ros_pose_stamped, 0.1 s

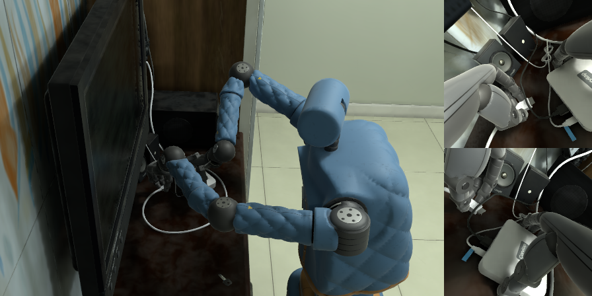R 522 -239 799, 10 0 -100, 63 -77 6, 96, tips 17 -11 122, 30 112 119, 6 111 123, -18 112 119. L 627 -181 826, -5 -5 -100, -64 76 -1, 11, tips 16 -31 123, 25 -60 125, 6 -57 124, -14 -43 56. Camera 456 1276 1988, -1 -82 -57, -100 -1 3
right_pose: {position: {x: 0.5222, y: -0.2392, z: 0.7995}, orientation: {x: 0.940, y: 0.338, z: 0.045, w: 0.016}}
right_gripper: {position: 0.0960}
right_thumb: {thumb_x: 0.0166, thumb_y: -0.0114, thumb_z: 0.1215}
right_index: {index_x: 0.0298, index_y: 0.1121, index_z: 0.1190}
right_middle: {middle_x: 0.0056, middle_y: 0.1114, middle_z: 0.1228}
right_ring: {ring_x: -0.0185, ring_y: 0.1119, ring_z: 0.1187}
left_pose: {position: {x: 0.6273, y: -0.1814, z: 0.8256}, orientation: {x: 0.343, y: -0.939, z: 0.016, w: 0.030}}
left_gripper: {position: 0.0114}
left_thumb: {thumb_x: 0.0165, thumb_y: -0.0306, thumb_z: 0.1232}
left_index: {index_x: 0.0247, index_y: -0.0600, index_z: 0.1245}
left_middle: {middle_x: 0.0056, middle_y: -0.0570, middle_z: 0.1240}
left_ring: {ring_x: -0.0136, ring_y: -0.0431, ring_z: 0.0565}

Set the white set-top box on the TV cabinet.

right_pose: {position: {x: 0.5215, y: -0.2389, z: 0.7991}, orientation: {x: 0.939, y: 0.341, z: 0.041, w: 0.013}}
right_gripper: {position: 0.0915}
right_thumb: {thumb_x: 0.0156, thumb_y: 0.0091, thumb_z: 0.1235}
right_index: {index_x: 0.0293, index_y: 0.0966, index_z: 0.1230}
right_middle: {middle_x: 0.0056, middle_y: 0.0994, middle_z: 0.1243}
right_ring: {ring_x: -0.0180, ring_y: 0.1039, ring_z: 0.1212}
left_pose: {position: {x: 0.6274, y: -0.1811, z: 0.8260}, orientation: {x: 0.343, y: -0.939, z: 0.016, w: 0.030}}
left_gripper: {position: 0.0000}
left_thumb: {thumb_x: 0.0175, thumb_y: -0.0432, thumb_z: 0.1194}
left_index: {index_x: 0.0237, index_y: -0.0528, index_z: 0.1223}
left_middle: {middle_x: 0.0056, middle_y: -0.0516, middle_z: 0.1214}
left_ring: {ring_x: -0.0135, ring_y: -0.0432, ring_z: 0.0565}
